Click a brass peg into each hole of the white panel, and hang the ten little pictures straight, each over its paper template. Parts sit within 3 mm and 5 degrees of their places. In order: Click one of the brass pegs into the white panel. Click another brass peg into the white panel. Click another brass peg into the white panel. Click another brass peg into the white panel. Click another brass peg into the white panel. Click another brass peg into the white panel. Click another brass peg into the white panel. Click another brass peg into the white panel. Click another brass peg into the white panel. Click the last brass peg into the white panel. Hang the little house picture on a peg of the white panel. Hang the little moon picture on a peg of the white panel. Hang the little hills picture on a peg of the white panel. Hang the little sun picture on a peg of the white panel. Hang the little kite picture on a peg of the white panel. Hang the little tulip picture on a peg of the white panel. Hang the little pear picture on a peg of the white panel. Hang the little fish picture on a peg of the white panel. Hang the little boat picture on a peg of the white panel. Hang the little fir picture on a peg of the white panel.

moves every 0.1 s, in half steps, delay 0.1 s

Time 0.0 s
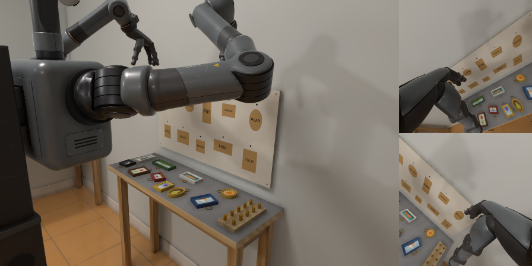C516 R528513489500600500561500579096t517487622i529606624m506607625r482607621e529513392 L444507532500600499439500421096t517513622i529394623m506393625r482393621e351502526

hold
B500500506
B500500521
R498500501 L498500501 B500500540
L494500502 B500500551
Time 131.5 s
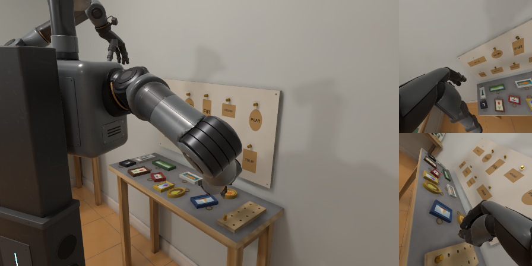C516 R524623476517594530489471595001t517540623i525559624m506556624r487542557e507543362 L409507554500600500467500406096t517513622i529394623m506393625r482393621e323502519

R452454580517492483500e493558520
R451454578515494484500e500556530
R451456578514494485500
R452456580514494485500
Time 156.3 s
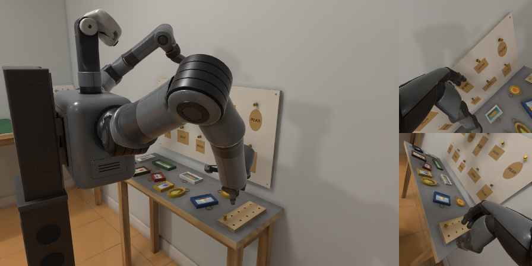C516 R531615448502599511517489598032t517523624i526571625m506571625r487540566e502517353 L488531543500600499419500441096t517513622i529394623m506393625r482393621e396525563

R500548500e504548499 L500548500e496544501
R500548500e504546499 L500548500e497542500
R500540500e500540500 L500540500e500540500
R498528501e494530502 L500528500e504536499
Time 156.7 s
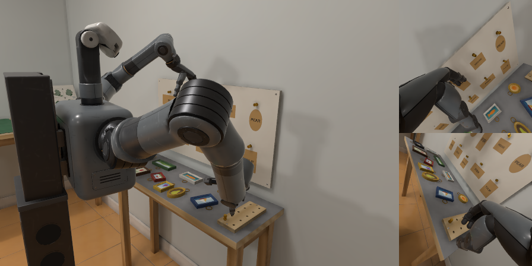C516 R531626448502599511517489598032t517523624i526571625m506571625r487540566e502527353 L488541543500600499419500441096t517513622i529394623m506393625r482393621e396535563

Le504520499
R500500500
L497498500
hold
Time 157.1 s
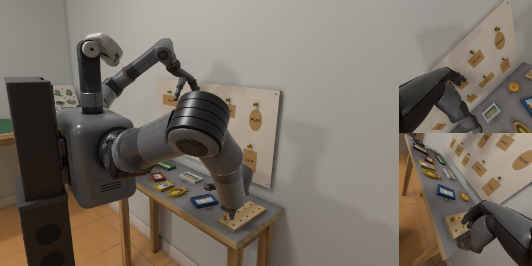C516 R531629448502599511517489598032t517523624i526571625m506571625r487540566e501531354 L488545543500600499419500441096t517513622i529394623m506393625r482393621e397539563

L500500500
R501500502
R505496506502502499500
R515490517505504494500
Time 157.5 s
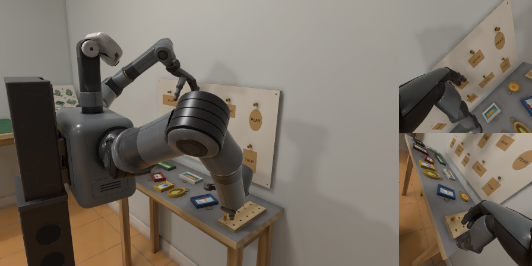C516 R531629448502599511517489598032t517523624i526571625m506571625r487540566e502531354 L488545543500600499419500441096t517513622i529394623m506393625r482393621e396539563

R525480531512506489500
R538472542514510485500
R546466546513514483500e511556482
R546466543509516486500e512570476
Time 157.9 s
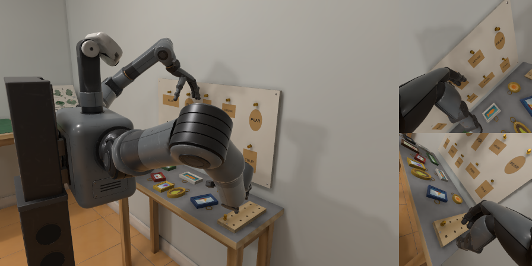C516 R537625455510598518520481596032t517523624i526571625m506571625r487540566e503536351 L488545543500600499419500441096t517513622i529394623m506393625r482393621e396539563

R534468537505514489500e513582481
R521474532501510494500e515588489
R505484521494504502500e511594492
R486490518490494507500e510590500
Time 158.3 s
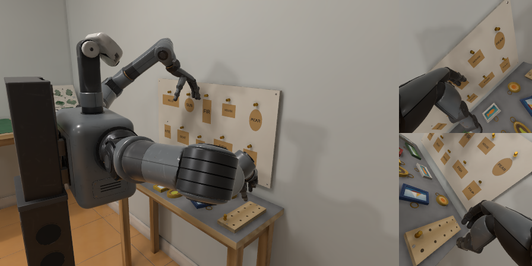C516 R545618463519596520529475593032t517523624i526571625m506571625r487540566e506553348 L488545543500600499419500441096t517513622i529394623m506393625r482393621e397539563

R463494514487484512500e508586504
R449492512488476514500e507582512
R444492508491472514500e503570510
R446492504494472512500e502556516
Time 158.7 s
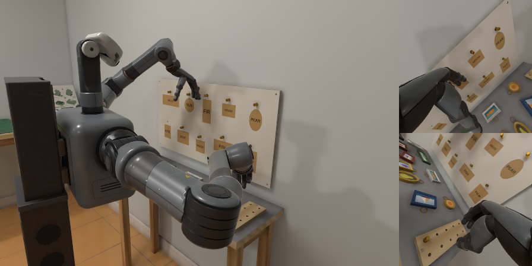C516 R538616466510599513520485597032t517523624i526571625m506571625r487540566e508572349 L488545543500600499419500441096t517513622i529394623m506393625r482393621e396539563

R454492504496474508500e501542512
R467492502496480505500e503528510
R483496500498490504500
hold
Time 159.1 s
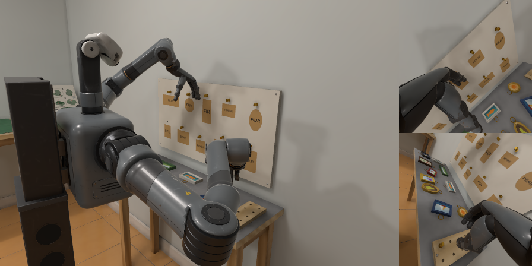C516 R528615467501599511502489599032t517523624i526571625m506571625r487540566e508582351 L488545543500600499419500441096t517513622i529394623m506393625r482393621e397539563

hold
hold
R500492500e500492500 L500492500e500490500
R500476500e500476500 L500476500e500474500
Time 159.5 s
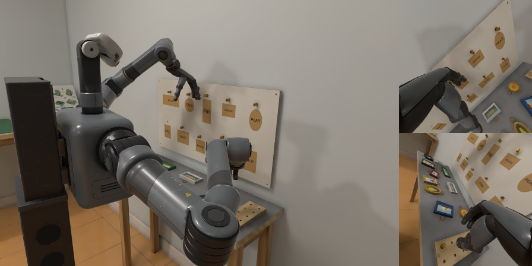C516 R528614467500599511502489599032t517523624i526571625m506571625r487540566e508582351 L488545543500600499419500441096t517513622i529394623m506393625r482393621e397539563

R500460500e500462500 L500460500e500462500
R500452500e500456500 L499452498e503456500
R500450500e500454500 L499450498e503454500
R500454500e500456500 L500454500e500456500
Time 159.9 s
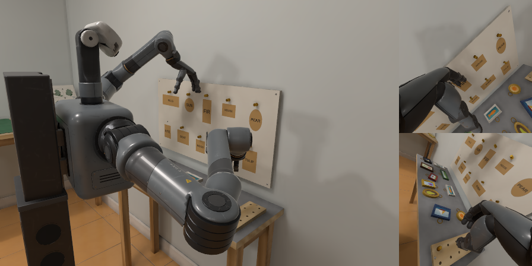C516 R528605467500599511502489599032t517523624i526571625m506571625r487540566e508575351 L488535543500600499419500441096t517513622i529394623m506393625r482393621e397532563

R500466500e499460498 L501466502e496460501
R500484500e497478500 L498484501e494476499
Re499494498
hold
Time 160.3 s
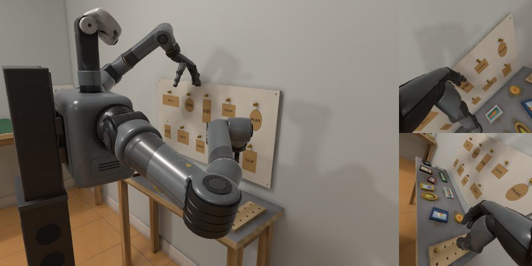C516 R528599467500599511502489599032t517523624i526571625m506571625r487540566e508567351 L488530543500600499419500441096t517513622i529394623m506393625r482393621e396524563

hold
hold
hold
B500500492
B500500476
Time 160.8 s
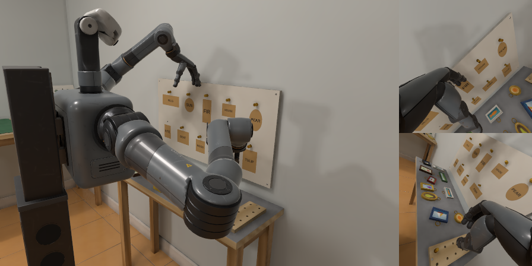C516 R528599467500599511502489599032t517523624i526571625m506571625r487540566e508567351 L488530543500600499419500441096t517513622i529394623m506393625r482393621e396524563

R500500497 L503500498 B500500458
B500500450
B500500457
B500500475
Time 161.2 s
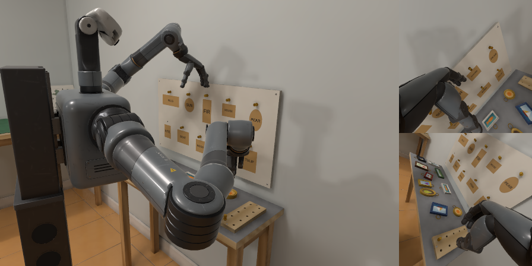C516 R530599454501599511512489599032t517523624i526571625m506571625r487540566e499567342 L499530535500600499414500450096t517513622i529394623m506393625r482393621e410524564

hold
R498498507 L494500509
hold
hold
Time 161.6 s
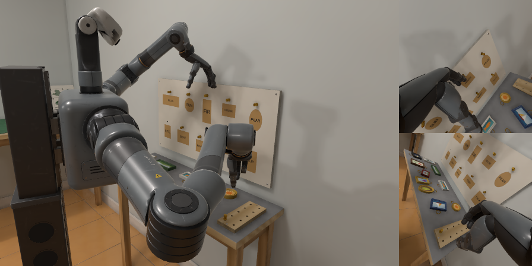C516 R531599449502599511516489598032t517523624i526571625m506571625r487540566e494567338 L503530531500600499411500454096t517513622i529394623m506393625r482393621e416524564

hold
hold
hold
R498500501
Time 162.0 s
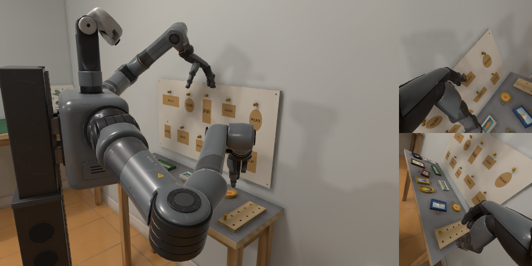C516 R531599449502599511516489598032t517523624i526571625m506571625r487540566e495567338 L503530531500600499412500453096t517513622i529394623m506393625r482393621e415524564

L500500500
hold
R500504500 L500504500
R500518500e500518500 L500518500e500518500
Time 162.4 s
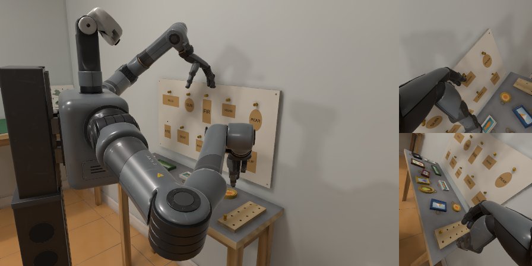C516 R531599449502599511516489598032t517523624i526571625m506571625r487540566e495567338 L503530531500600499412500453096t517513622i529394623m506393625r482393621e415524564

R500534500e500536500 L498534501e500536500
R500546500e500544500 L500546500e500544500
R500548500e500544500 L500548500e498544501
R500546500e500544500 L500546500e498544501
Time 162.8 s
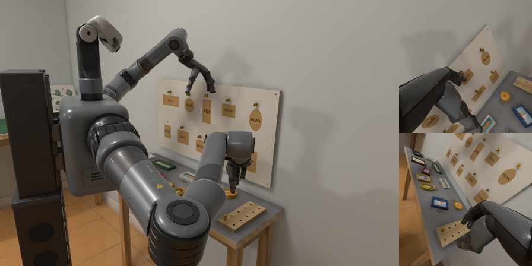C516 R531606449502599511516489598032t517523624i526571625m506571625r487540566e494573338 L503537531500600499412500453096t517513622i529394623m506393625r482393621e415531564

R500536500e500542500 L500538500e502540499
R500520500e503530500 L500522500e504530499
hold
hold
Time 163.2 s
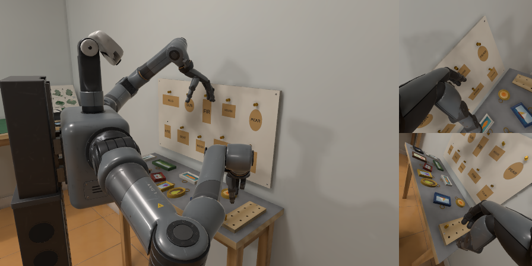C516 R531614449502599511516489598032t517523624i526571625m506571625r487540566e494582338 L503545531500600499412500453096t517513622i529394623m506393625r482393621e415539564

hold
hold
R500502500
R500506510500498500500t500505500i500495500m500495500
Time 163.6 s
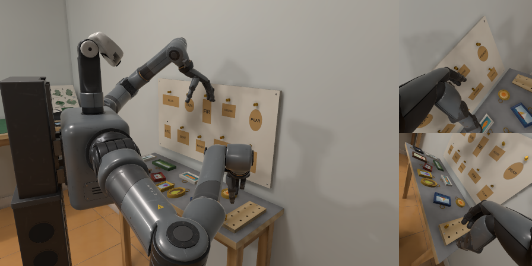C516 R531614449502599511516489598032t517523624i526571625m506571625r487540566e495582338 L503545531500600499412500453096t517513622i529394623m506393625r482393621e415539564

R496514525500492500500
R495528544500488500500t500505500i500495500m500495500
R495548561500488500500t500501500i500499500m500499500
R496566562500488500500t501510497i500495499m500495498r500500499
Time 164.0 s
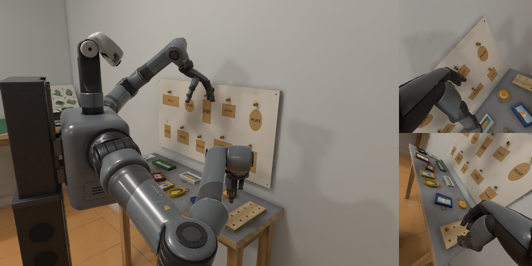C516 R530617454501599511511489599022t517527624i525566625m506566625r487540566e499585342 L503545531500600499412500453096t517513622i529394623m506393625r482393621e415539564

R496578552500488500500t500502500i500498500m500498500r500500501
R495576534502490499500t500506498i500497499m500497499r500500499
R496562515502494499500t501513496i500494498m500494498r500500497
R499540506t500501500i500499500m500499500r500501500
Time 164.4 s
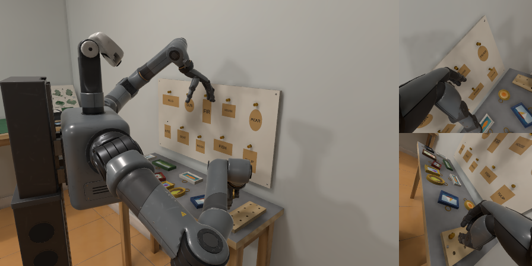C516 R529633466500599510502490599014t517532623i525563624m506563624r487540566e503595352 L503545531500600499412500453096t517513622i529394623m506393625r482393621e415539564

Rt500504499i500498500m500498500r500500499
R500504500t499490503i500504502m500504502r500500502
hold
hold
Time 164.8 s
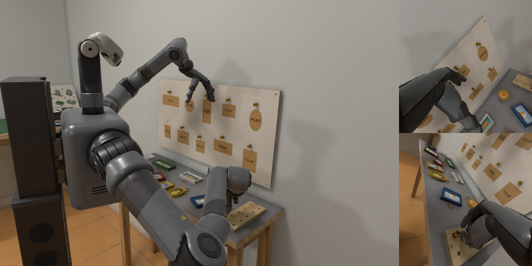C516 R529638467500599511501489599007t517537622i525561624m506561624r487540565e502598353 L503545531500600499412500453096t517513622i529394623m506393625r482393621e415539564

R494516499
R491534501
R494540502
R498536501
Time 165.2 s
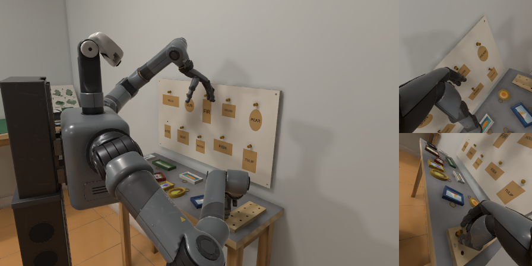C516 R528642467500599511501489599017t517530624i525564625m506564625r487540566e501599353 L503545531500600499412500453096t517513622i529394623m506393625r482393621e415539564

R499524498
hold
R498512501
hold
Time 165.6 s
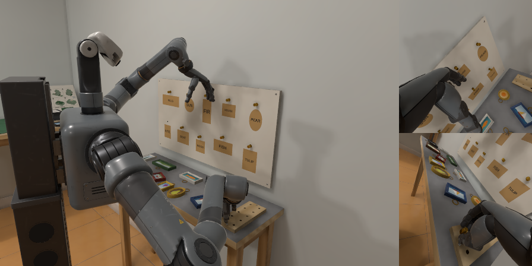C516 R528646467501599511501489599016t516531623i525564625m506564625r487540566e500601353 L502544531500600499412500453096t517513622i529394623m506393625r482393621e415539564

R499510498
R496498495 L501500502
R495486494t501502500i500496500m500497500
R496484495t501505500i499494500m500495500
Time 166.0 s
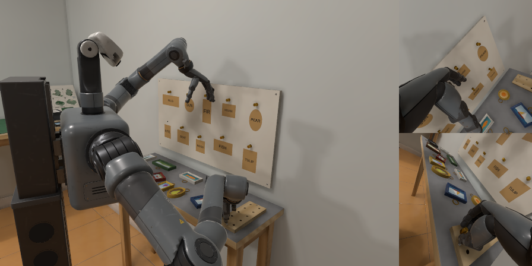C516 R527645467500599510501490599016t516531623i525564625m506564625r487540566e500600353 L503545531500600499412500453096t517513622i529394623m506393625r482393621e415539564

Rt500505500i499494500m500495500
Rt500504500i499493499m500495500
R502498499t500504500i499493499m500495500
Rt501507497i500495498m500496498
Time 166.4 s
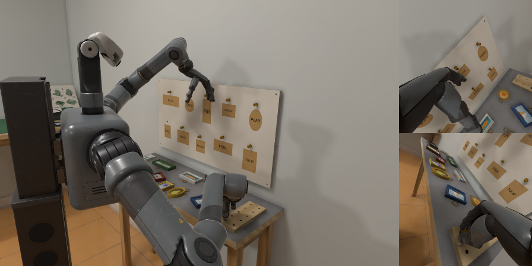C516 R527643466500599511501489599007t517534624i524557625m506559625r487540566e500599352 L502545531500600499412500453096t517513622i529394623m506393625r482393621e415539564

Rt503525490i499489495m500490494r500500498
Rt506539479i499482491m500483489r500500497
Rt506540476i498479489m500481488
Rt506539477i498478489m500480488r500500497
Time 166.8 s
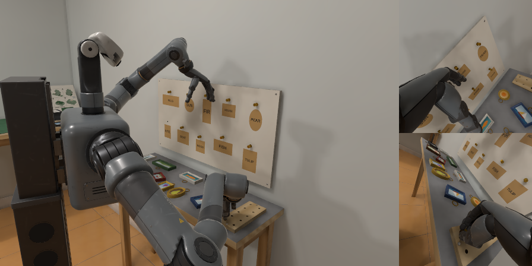C516 R527643466500599511501489599001t518538623i524555624m506557624r487540565e500599352 L502545531500600499412500453096t517513622i529394623m506393625r482393621e415539564

Rt505536478m500479487r500500497
Rm500478487
Rr500500497
R500496500
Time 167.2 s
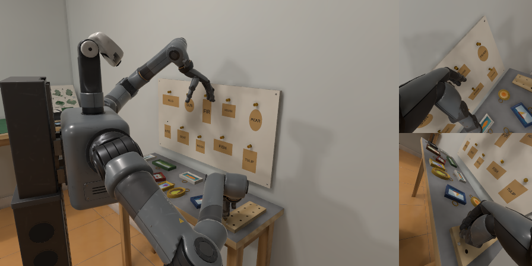C516 R527643466500599511501489599000t518540622i524554624m506558624r487540561e500599352 L503545531500600499412500453096t517513622i529394623m506393625r482393621e415539564

R500484500
R500470500t504535479r500501498
R498460501
R498454504
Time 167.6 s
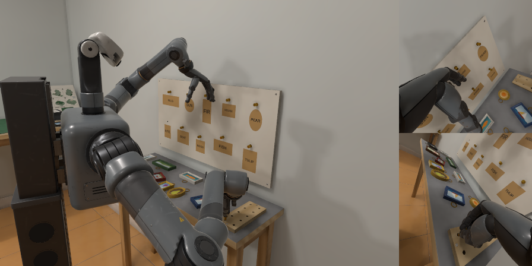C516 R527640466500599511501489599000t518540622i524554624m506558624r487541559e501598352 L503545531500600499412500453096t517513622i529394623m506393625r482393621e415539564

R497442517i498480490r500501499
R496432532
R494430549
R493434555
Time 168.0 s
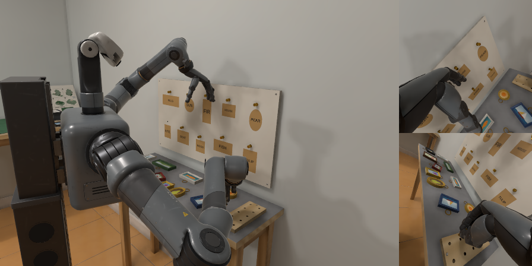C516 R527628469500599511501489599000t517540622i524553624m506558624r487542557e505595355 L503545531500600499412500453096t517513622i529394623m506393625r482393621e415539564

R494450546
R495466534
R497482517m500477486r500501499
hold
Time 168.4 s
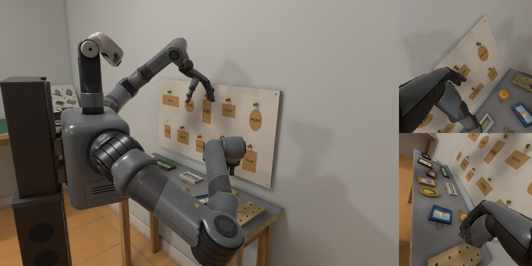C516 R525616479500599510501490599000t517540622i524553624m506558624r487542557e513594365 L503545531500600499412500453096t517513622i529394623m506393625r482393621e415539564

hold
B500500501
L500500500 B500500506
B500500517
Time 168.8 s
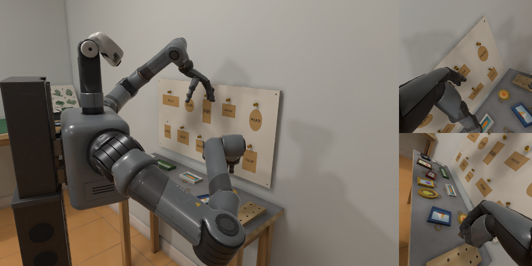C516 R525616480500599511501489599000t517540622i524553624m506558624r486543556e513594366 L502545531500600499412500453096t517513622i529394623m506393625r482393621e415539564

B500500530
L497500502 B500500542
B500500551
R497500502 L497500502 B500500559
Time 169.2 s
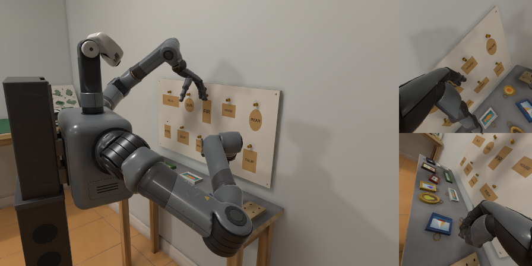C516 R521616491499599511491489599000t517540622i524553624m506558624r486543556e518594374 L493545539500600499417500445096t517513622i529394623m506393625r482393621e405539564

B500500565
B500500571
B500500575
R498498501t504535480i498481490m500476485 B500500577
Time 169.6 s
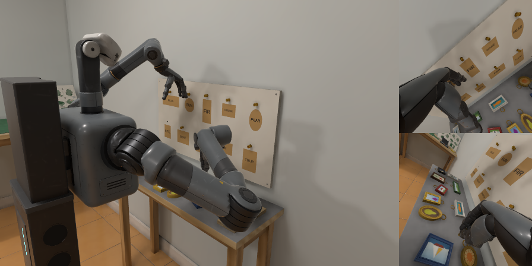C516 R507616512497599510472489595000t517540622i524553624m506558624r486543556e528595396 L470545554500600499429500429096t517513622i529394623m506393625r482393621e380539560

B500500578
R500500500 B500500576
B500500572
B500500567
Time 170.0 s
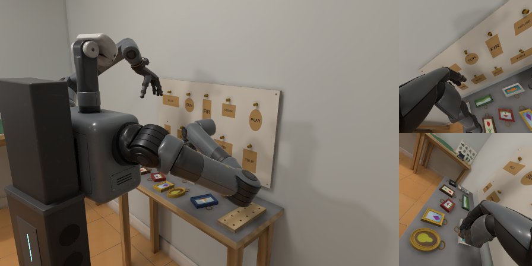C516 R487616533495599509450489586000t517540622i524553624m506558624r486543556e534595424 L441545565500600499448500415096t517513622i529394623m506393625r482393621e352539549

B500500560
B500500551
B500500541
B500500531
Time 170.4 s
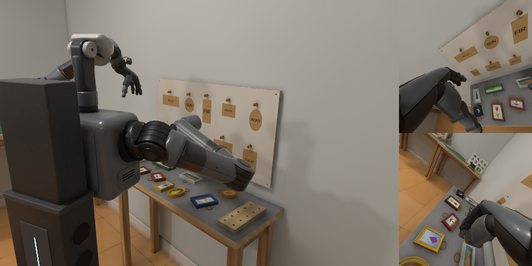C516 R470616543493599508437489577000t517540622i524553624m506558624r486543556e534595447 L420545568501600500462500408096t517513622i529394623m506393625r482393621e332539537

R503500498 B500500520
L504500499 B500500508
hold
hold
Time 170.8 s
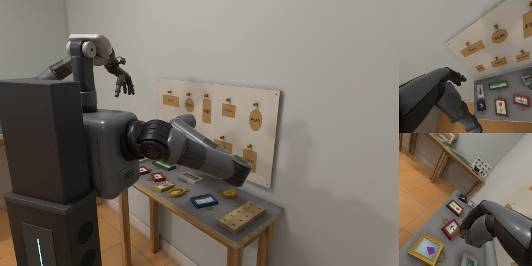C516 R463616547493599508432489573000t517540622i524553624m506558624r486543556e533594456 L411545568501600500468500405096t517513622i529394623m506393625r482393621e326539531

hold
R500498500
hold
hold
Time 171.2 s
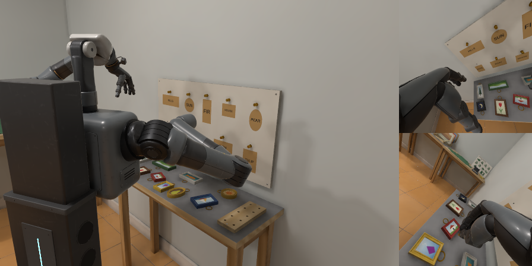C516 R463616547493599508432489573000t517540622i524553624m506558624r486543556e533594455 L412545568500600500468500405096t517513622i529394623m506393625r482393621e326539531

hold
R496494505505500496500
R493486510511500492500
R487484517518498484500t503535480i498482491m500475484
R485486523522498479500
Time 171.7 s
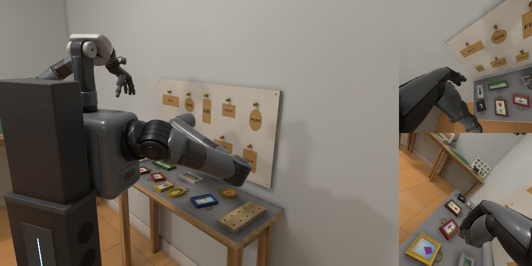C516 R463614548496599512432488573000t517540622i524553624m506558624r486543556e533594456 L412545568500600500468500405096t517513622i529394623m506393625r482393621e326539531

R481484531526498478500
R478482538526498478500
R475482543525500477500t504532482i499484492m500476484
R474482549527500476500t502526487i499487494m500479487
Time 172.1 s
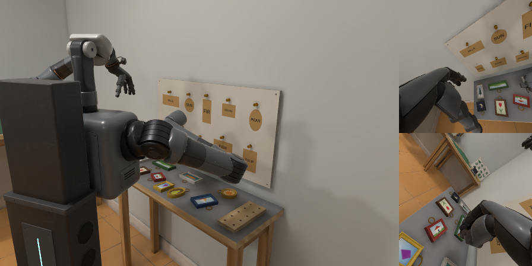C516 R459611555511595530429487569000t516540622i524553624m506558624r486543556e531595463 L412545568500600500468500405096t517513622i529394623m506393625r482393621e326539531

R473482554527498476500t502525488
R474482559527498476500t502526488i499488495
R473480562527498476500
R472480563527500476500t503531484i499486493m500478486
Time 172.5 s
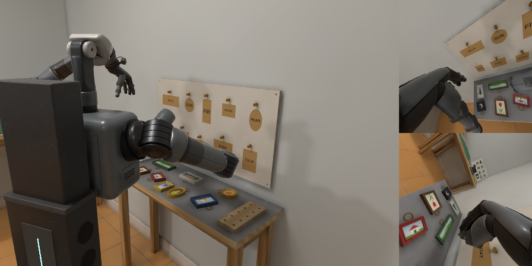C516 R454606568528583548426487566000t516539622i524552624m506558624r486543556e524595474 L412545568500600500468500405096t517513622i529394623m506393625r482393621e326539531

R471482566525500477500t504535481i499484492m500476485
R472484570524500475500t505537479i499484492m500476484
R475484570526500474500
R476484569527500476500
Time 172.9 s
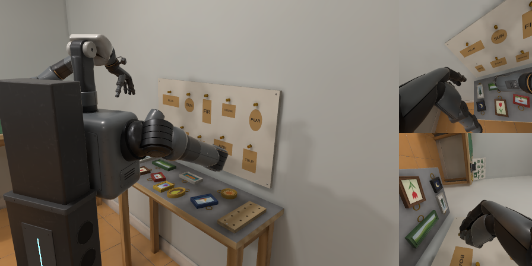C516 R449602583542567562424489564000t516539622i524552623m506558624r486543556e516594486 L412545568500600500468500405096t517513622i529394623m506393625r482393621e326539531

R479484570525500477500
R481486569524500475500
R486488565526500474500
R489490563526500474500
